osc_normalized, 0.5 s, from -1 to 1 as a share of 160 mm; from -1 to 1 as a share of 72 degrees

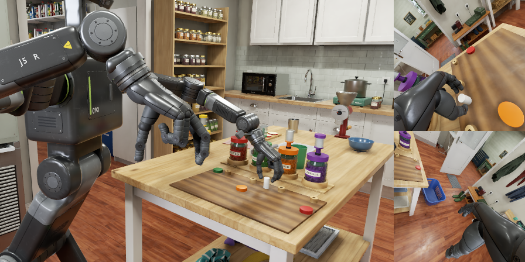R 416 -364 315, 0 0 -100, 97 26 0, 91, tips 15 -6 124, 24 100 125, 6 100 125, -10 41 66, -21 39 60. L 575 317 52, 0 0 -100, -94 34 0, 35, tips 15 -22 125, 24 -71 125, 6 -72 125, -10 -40 66, -21 -39 59. Base. Camera 596 -880 480, -24 95 -21, 97 25 3

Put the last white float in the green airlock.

[0.000, 0.000, 0.000, 0.000, 0.000, 0.000, -0.90, 0.000, 0.000, 0.000, 0.000, 0.000, 0.000, 0.000, 0.000, 0.000, 0.000, 0.000, 0.000, 0.000, 0.000, 0.000, 0.000, 0.000, 0.000, 0.000, 0.000, 0.000, 0.61, 0.000, -0.062, 0.000, 0.000, 0.049, 0.001, 0.000, 0.053, 0.000, 0.000, 0.000, 0.000, 0.000, 0.000, 0.000, 0.000, 0.000, 0.000]
